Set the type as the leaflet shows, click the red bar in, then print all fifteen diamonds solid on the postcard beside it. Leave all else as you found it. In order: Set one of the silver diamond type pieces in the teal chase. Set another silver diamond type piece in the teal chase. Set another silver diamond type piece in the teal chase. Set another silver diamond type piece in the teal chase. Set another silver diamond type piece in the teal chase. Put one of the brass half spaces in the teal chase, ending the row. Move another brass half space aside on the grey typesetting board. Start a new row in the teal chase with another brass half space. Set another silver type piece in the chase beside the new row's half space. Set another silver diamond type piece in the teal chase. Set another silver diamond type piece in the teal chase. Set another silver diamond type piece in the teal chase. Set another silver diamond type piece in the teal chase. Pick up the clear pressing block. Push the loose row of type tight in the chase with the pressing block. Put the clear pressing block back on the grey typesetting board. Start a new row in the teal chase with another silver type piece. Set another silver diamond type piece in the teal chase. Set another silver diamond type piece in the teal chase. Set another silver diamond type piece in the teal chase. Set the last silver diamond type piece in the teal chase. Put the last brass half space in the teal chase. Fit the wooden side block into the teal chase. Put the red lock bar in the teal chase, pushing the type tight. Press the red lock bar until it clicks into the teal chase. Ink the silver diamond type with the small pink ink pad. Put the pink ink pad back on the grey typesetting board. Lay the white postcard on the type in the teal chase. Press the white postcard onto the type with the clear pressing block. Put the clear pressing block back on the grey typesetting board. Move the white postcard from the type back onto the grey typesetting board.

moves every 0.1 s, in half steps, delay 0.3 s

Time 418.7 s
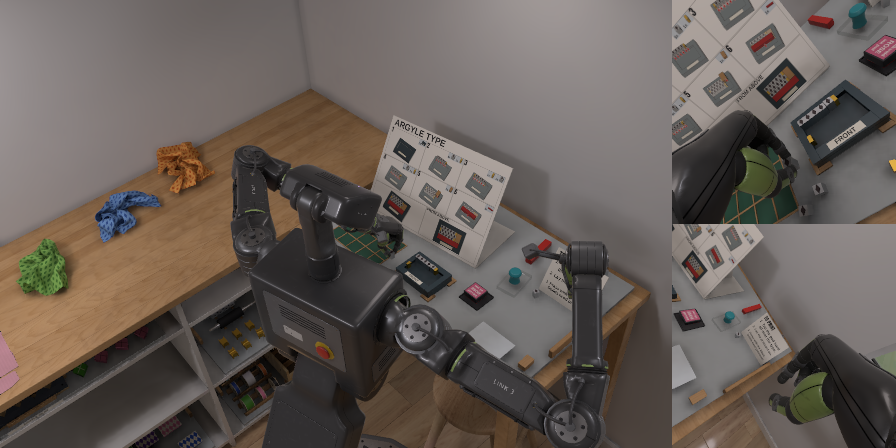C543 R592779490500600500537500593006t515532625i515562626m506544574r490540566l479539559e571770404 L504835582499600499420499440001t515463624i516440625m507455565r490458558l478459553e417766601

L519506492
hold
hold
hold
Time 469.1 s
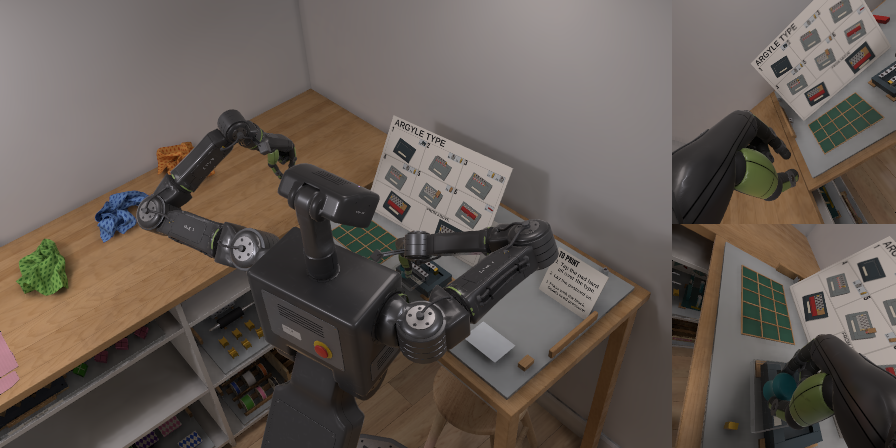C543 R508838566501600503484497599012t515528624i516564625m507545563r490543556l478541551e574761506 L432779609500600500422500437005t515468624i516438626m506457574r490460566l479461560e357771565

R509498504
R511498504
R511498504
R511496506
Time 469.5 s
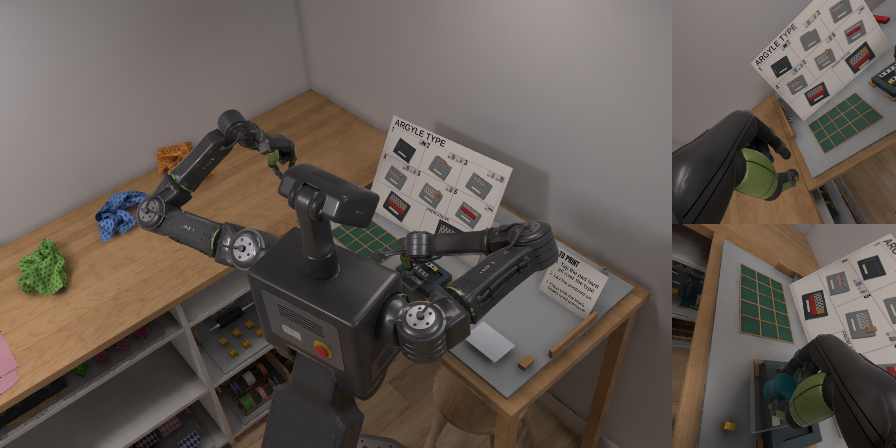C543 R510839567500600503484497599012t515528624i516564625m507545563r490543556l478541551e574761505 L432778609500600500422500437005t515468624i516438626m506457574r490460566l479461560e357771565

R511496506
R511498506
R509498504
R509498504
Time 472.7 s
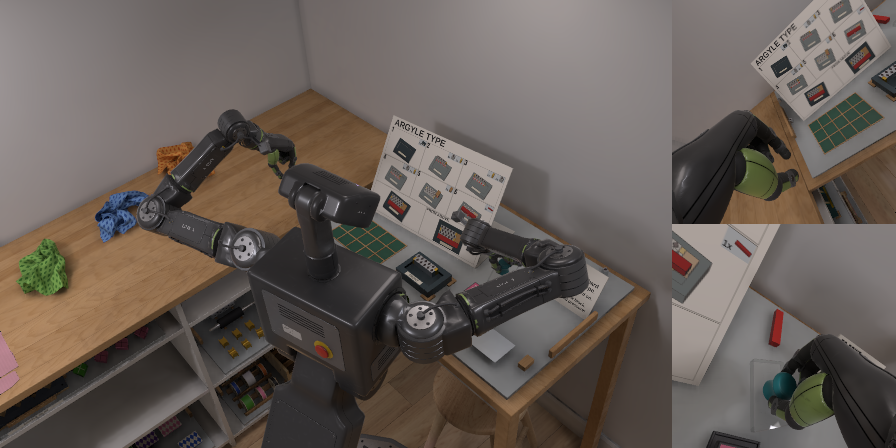C543 R576839562503600501590497543011t516529624i516564625m507545563r490543556l478542551e585763487 L432778609500600500422500437005t515468624i516438626m506457574r490460566l479461560e357771565

R506516497
R502510498
R500506498
hold
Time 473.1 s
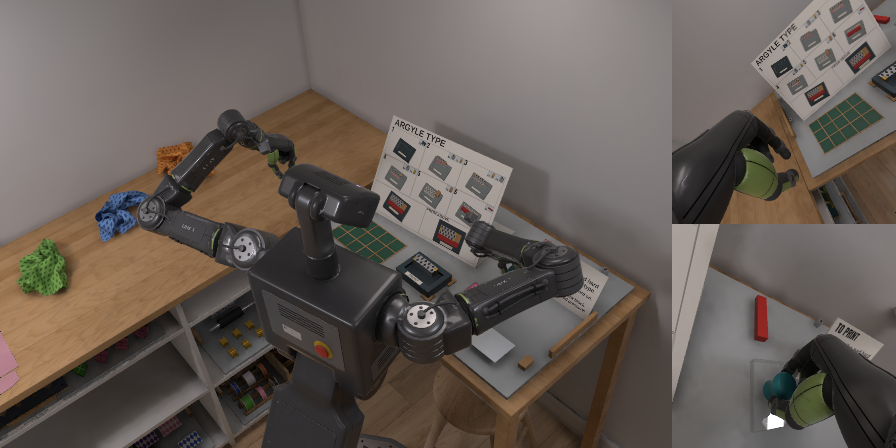C543 R580844561503600500595498531011t516529624i516564625m507545563r490543556l478542551e584765490 L432778609500600500422500437005t515468624i516438626m506457574r490460566l479461560e357771565

R500500498t501515496i501485496
Rt500505499i500495499
Rt500499500i500501500
Rt500497500i501503500
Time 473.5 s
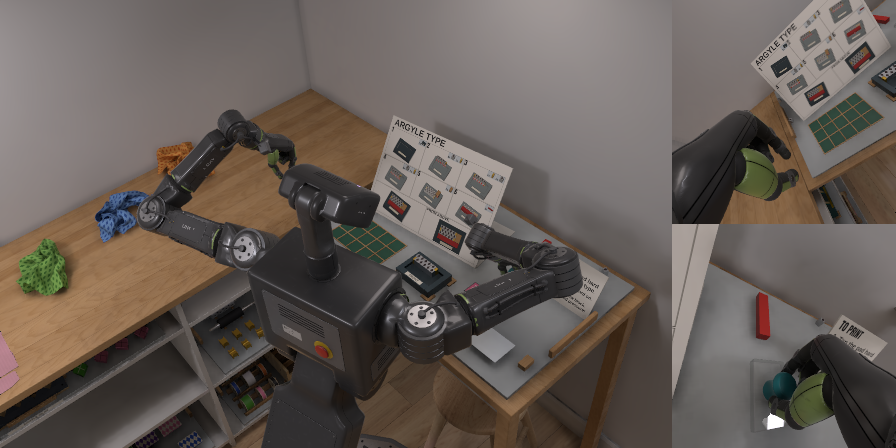C543 R580846561503600500595497531011t516529624i516564625m507545563r490543556l478542551e584766490 L432778609500600500422500437005t515468624i516438626m506457574r490460566l479461560e357771565

Rt500495500i501504500
Rt500489500i500510500m500499505r500498504l501498503
Rt500492500i500508500m499499506r500499503l500499503
Rm499500506r500498507l500499504
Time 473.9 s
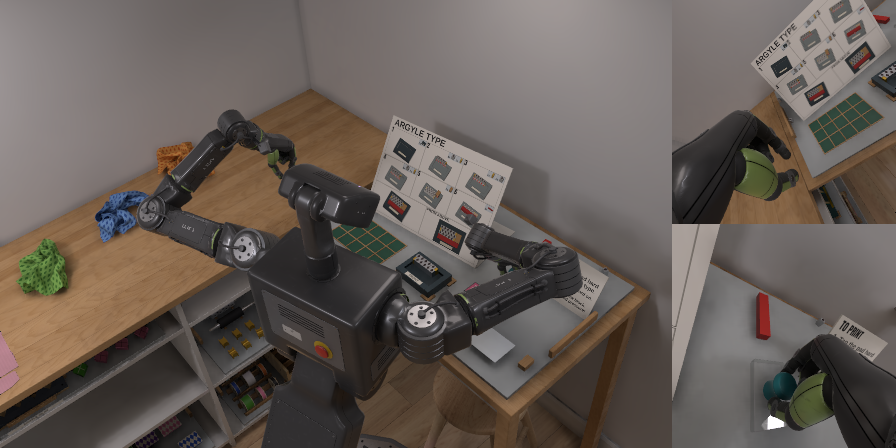C543 R580846561503600500595497531015t515526624i516567625m507545563r490543556l478542551e584767490 L432778609500600500422500437005t515468624i516438626m506457574r490460566l479461560e357771565

Ri500501500m500500506r500499504l500499502
Rm500499505r500500504l501498504
Rr500500502
Rm500500502r500500502l501499503
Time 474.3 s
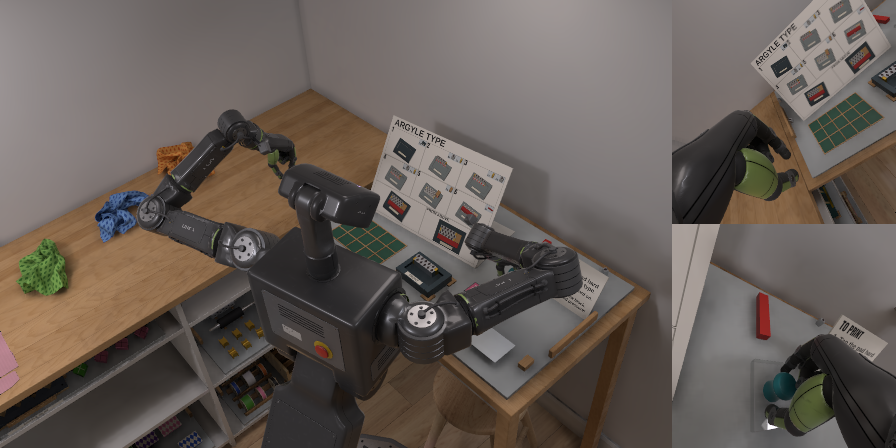C543 R580846561503600500595497531027t515518624i516576625m506544570r490541562l478540555e584767490 L432779609500600500422500437005t515468624i516438626m506457574r490460566l479461560e357771565

Rr500500502
Rr500500502
Rr500499501l500500501
R499494496
R499476496
R504454497
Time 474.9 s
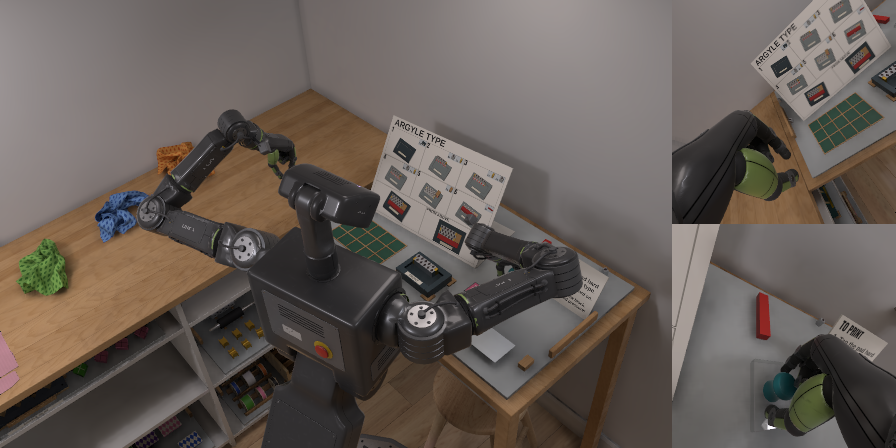C543 R580846561503600500595497531027t515517624i516576625m506544574r490541566l479539559e584767490 L432778609500600500422500437005t515468624i516438626m506457574r490460566l479461560e357771565

R516432497502500502500
R530416497504502501500t500506501i500494500
R550406497507504503500t500512501i500488500
R568410496507506505500t500511500
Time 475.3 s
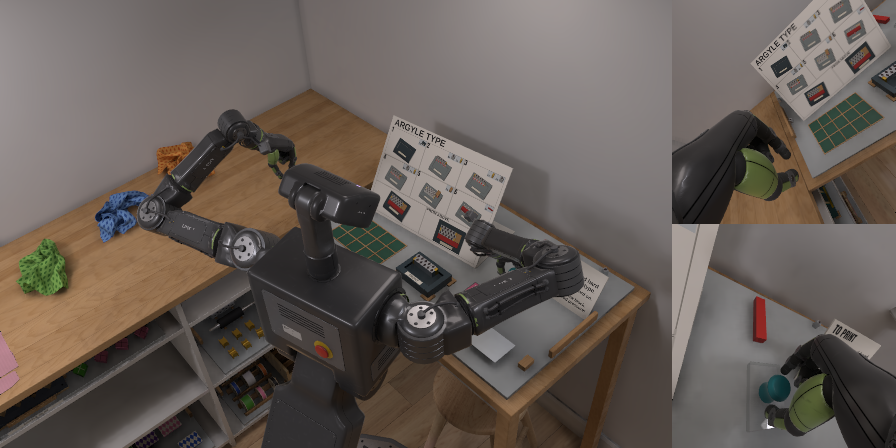C543 R580840561503600500595497531027t515517624i516576625m506544574r490540566l479539560e585762488 L432779609500600500422500437005t515468624i516438626m506457574r490460566l479461560e357771565

R587422496507506505500t500504499i500496499
R599440496509506502500t501510497i501490497m500500498r500500498l500501498
R609468494509506502500t500503499i500496499m499500500r499500500l500501500
R613494494509508504500t500509498i501490498m500500498r500500498l500501499
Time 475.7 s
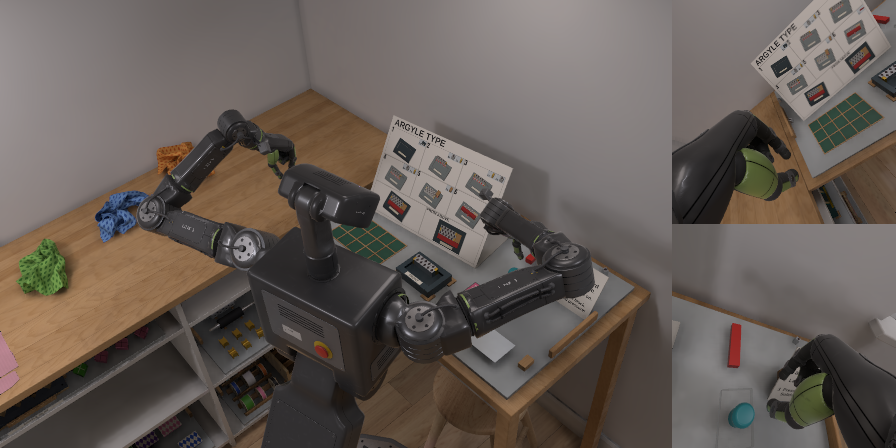C543 R592821561500600505596498528012t515528625i516565626m506544574r490540566l479539560e587755479 L432778609500600500422500437005t515468624i516438626m506457574r490460566l479461560e357771565

R613524496509508502500t501513496i502487496m500500497r500500497l501500497
R605548497511506502500t501516495i502485494l501500497
R589570496511506502500t499493503i498510503m500500502r500500502l500500502
R574578495508506501500r500500502l500500502
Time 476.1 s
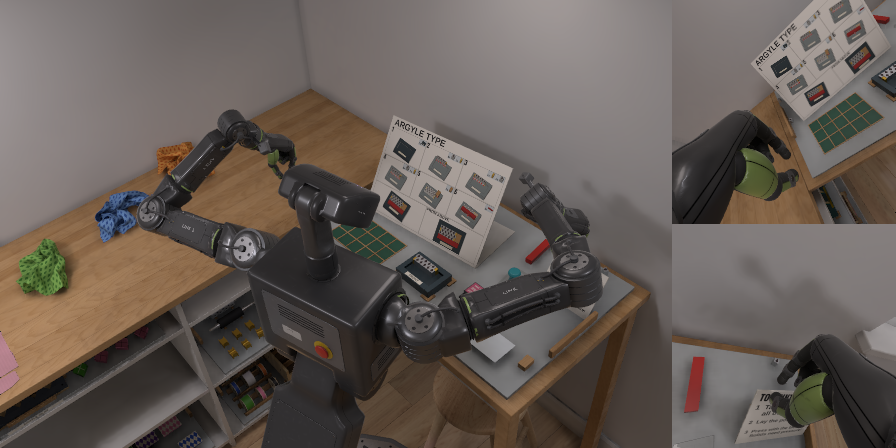C543 R615816562498599511597500523000t516535622i517556623m506544573r490540564l478540558e588757474 L432778609500600500422500437005t515468624i516438626m506457574r490460566l479461560e357771565

R556578496506506501500m500500502r500500502
R538570497506504501500m500500501r500500502l500500501
R524558498506502499500t500498500
R516544497r500500501
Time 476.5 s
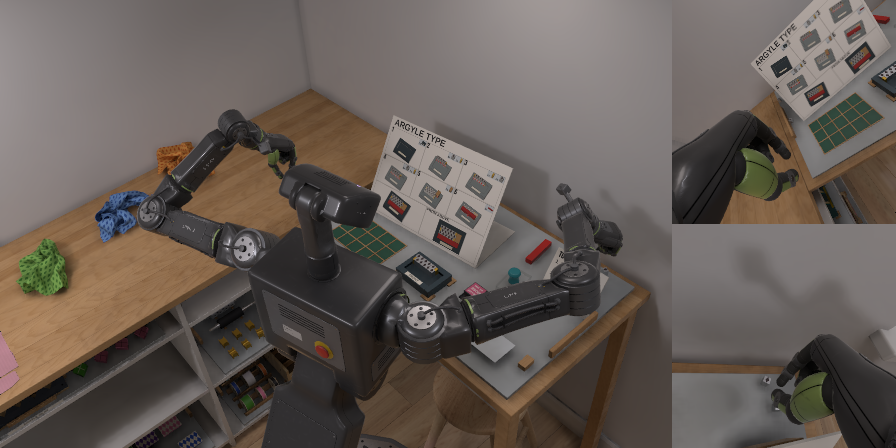C543 R634830561497598517598500518005t515533624i515561625m506544574r490540565l479539558e588767477 L432778609500600500422500437005t515468624i516438626m506457574r490460566l479461560e357771565

R506524499
R502508498
R500500498500502500500
hold
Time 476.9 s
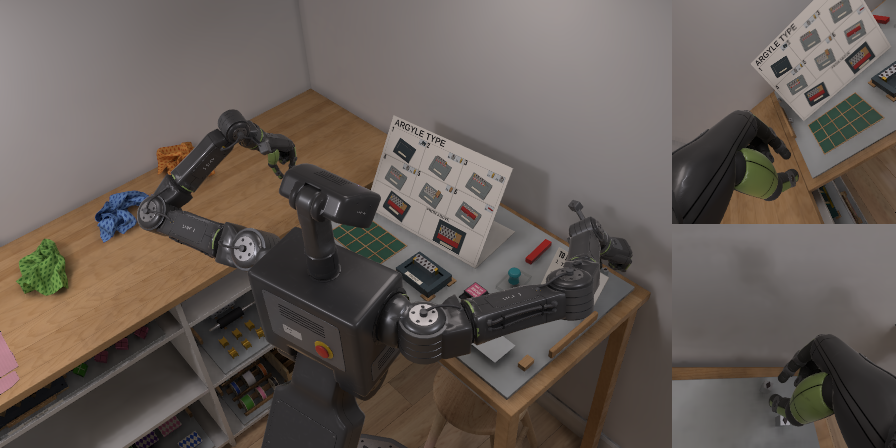C543 R639841561496598520598500517008t515530624i515563625m506544574r490540566l478539559e588772479 L432778609500600500422500437005t515468624i516438626m506457574r490460566l479461560e357771565

L500498498
hold
hold
R498498498
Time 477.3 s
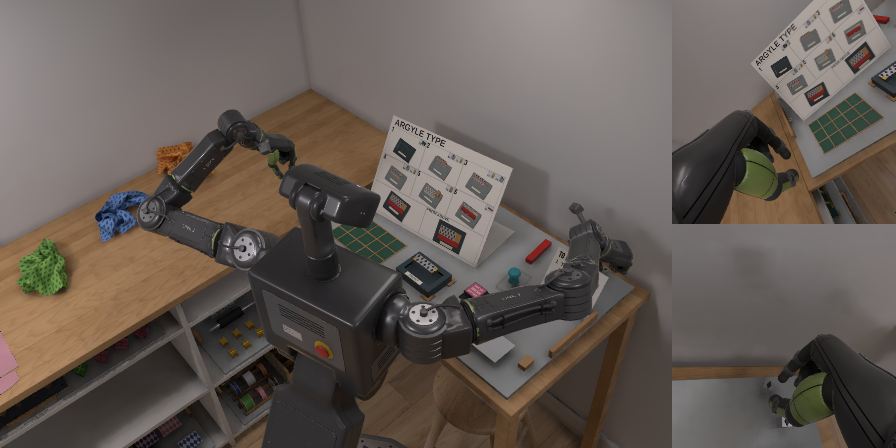C543 R639842562497598520599500516008t515530624i515563625m506544574r490540566l478539559e587772480 L432778609500600500422500437005t515468624i516438626m506457574r490460566l479461560e357771565

hold
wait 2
R504506509502496500500
R509514517502492500500
R506520513500492500500
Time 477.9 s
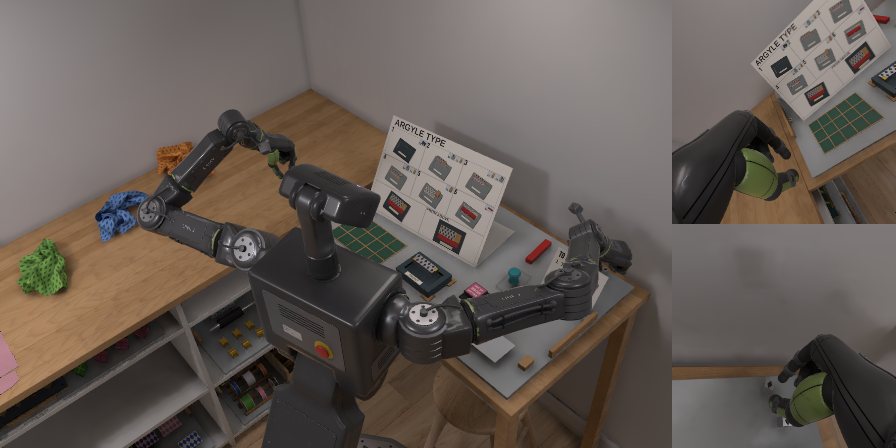C543 R639842562497598520599500516008t515530624i515563625m506544574r490540566l478539559e587772480 L432778609500600500422500437005t515468624i516438626m506457574r490460566l479461560e357771565

R502522502500494500500
R500518498
R499514496
R497508496
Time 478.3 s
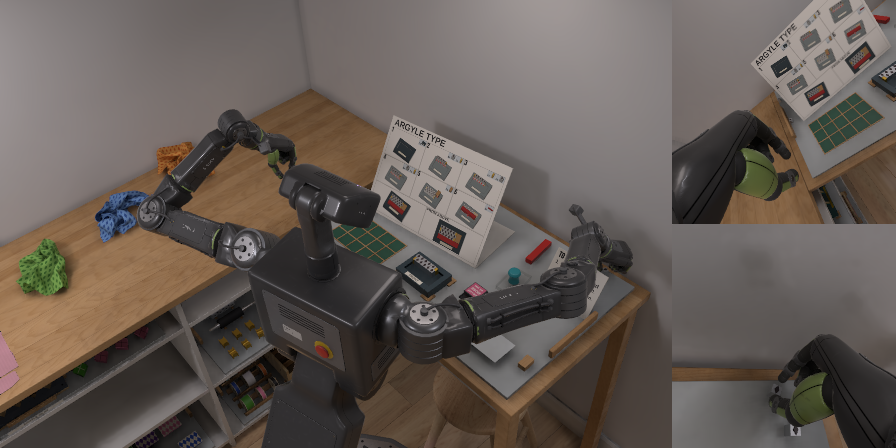C543 R640846565496598520598500521008t515530624i515563625m506544574r490540566l478539559e586775483 L432779609500600500422500437005t515468624i516438626m506457574r490460566l479461560e357771565

R499504496
hold
hold
Rt500505500i500495500
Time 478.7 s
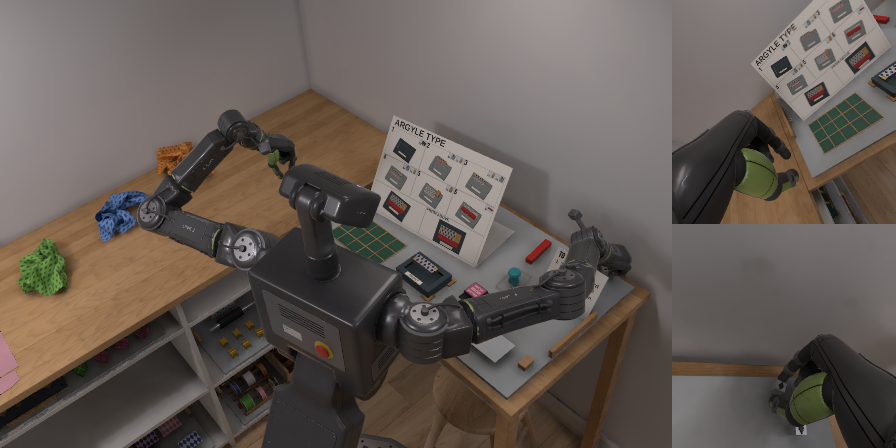C543 R640849564496598520598500522008t515530624i515563625m506544574r490540566l478539559e586777484 L432778609500600500422500437005t515468624i516438626m506457574r490460566l479461560e357771565

R500498498
Rt500505500i501495500
Rt500505500i501495500
Rt500502499i500497499
Rt501506498i501493497m500500498r500500498l501500498
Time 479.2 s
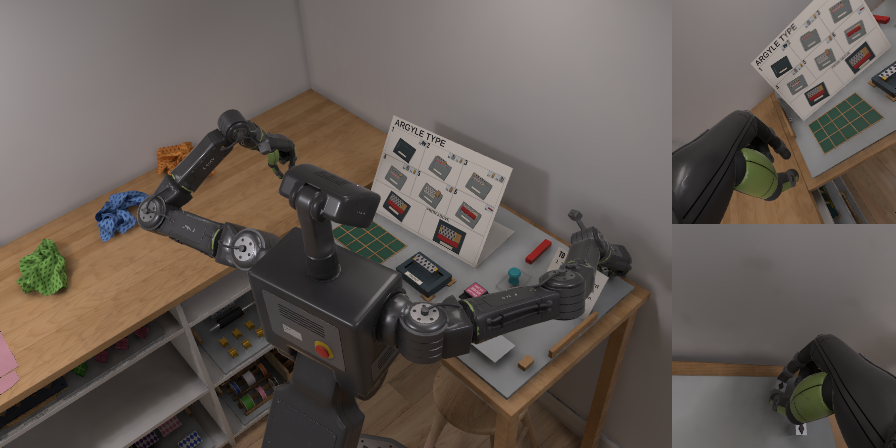C543 R640849564496598520598500522003t515534624i516560626m506544574r490540566l478539559e585777484 L432778609500600500422500437005t515468624i516438626m506457574r490460566l479461560e357771565

Ri501492497m500500497r500500497
Rt501508498i501492498m500500497r500500497l501500497
Ri501493498m500500497r500500497
Rm500500497r500500497l500500498
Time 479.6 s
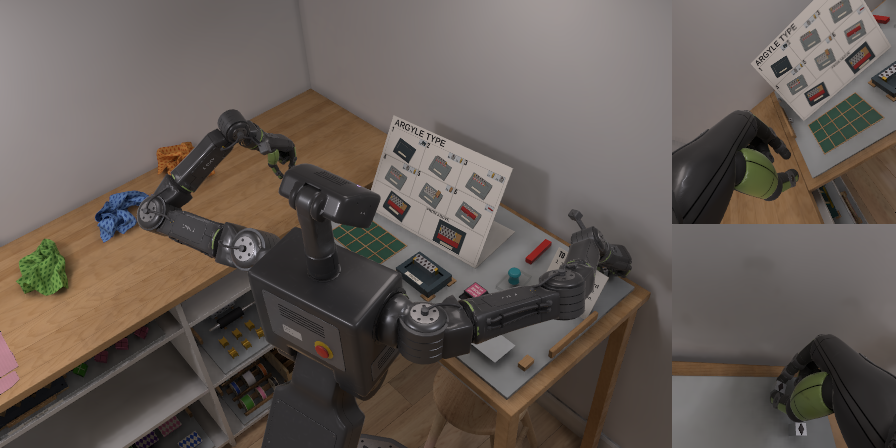C543 R640849564496598520598500522001t515535624i516558625m506544573r490540565l479539558e585777484 L432778609500600500422500437005t515468624i516438626m506457574r490460566l479461560e357771565

Rm500500497r500500497l500500498
R500494498
R498474498m500500497r500501498l500501498
R492452499e506468491
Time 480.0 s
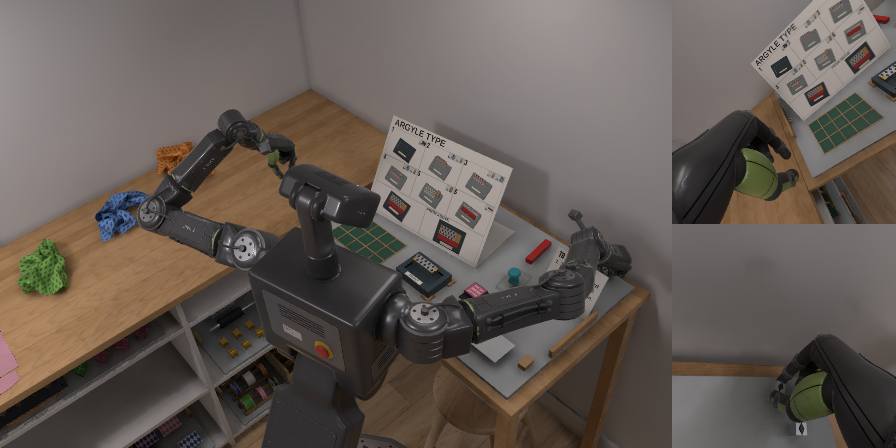C543 R640849564496598520598500522001t515535624i516558625m506544569r490540561l479540556e585777484 L432778609500600500422500437005t515468624i516438626m506457574r490460566l479461560e357771565

R474432501500496500500
R454420502500494500500m500500498r500501498l500501499
R434412504500492500500
R420410506500490500500
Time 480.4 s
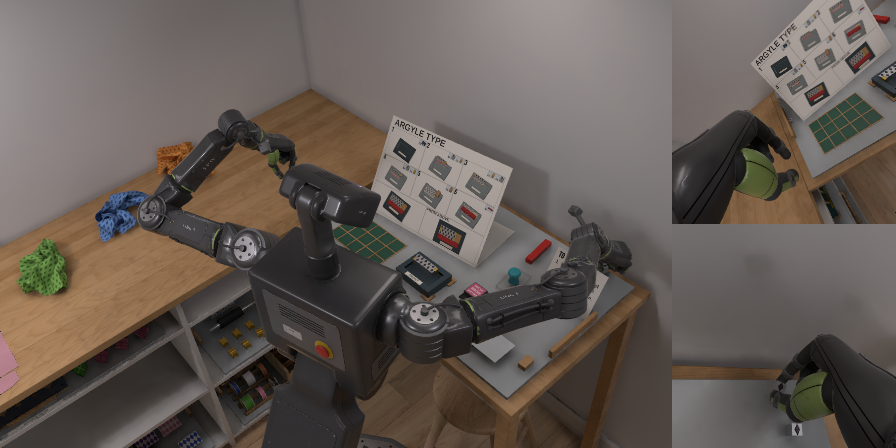C543 R639843565496598520598500522001t515535624i516558625m507544566r490541559l479540553e587771481 L432778609500600500422500437005t515468624i516438626m506457574r490460566l479461560e357771565

R410414506500488500500
R404424507498488502500
R398432508498490502500
R390440510500490502500
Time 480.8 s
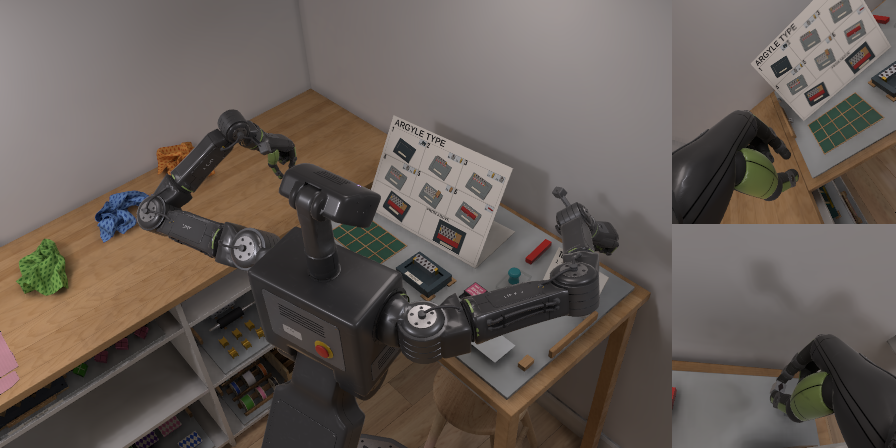C543 R624825566495598520596499528001t515535624i516558625m507544565r490541558l478541553e589761474 L432778609500600500422500437005t515468624i516438626m506457574r490460566l479461560e357771565

R386450509500488500500e493466507
R382458509500488500500
R380468510500488502500
R378476510498488502500
